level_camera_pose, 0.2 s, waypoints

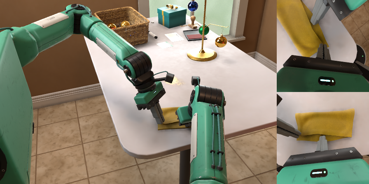R 129 604 711, -14 83 54, 97 0 24, 0. L 36 595 725, 31 93 -21, -54 -1 -84, 3. Camera 1373, -4 55 83, 100 7 0
R532651428486583554597500524000 L509649431531593479446499416003

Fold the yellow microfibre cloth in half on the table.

R532651428486583554597500525000 L509649431531593479446499416005
